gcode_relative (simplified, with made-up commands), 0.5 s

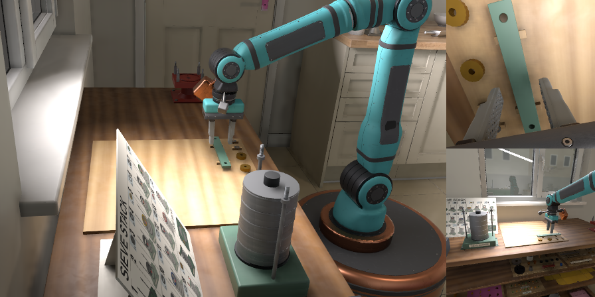R 595 -52 60, 0 0 -100, 98 -19 0, 45. Camera 1098 1099 647, -37 -82 -44, -93 37 7

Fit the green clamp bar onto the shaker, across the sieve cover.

G91 G1 X-0.2 Y0.9 Z-25.4
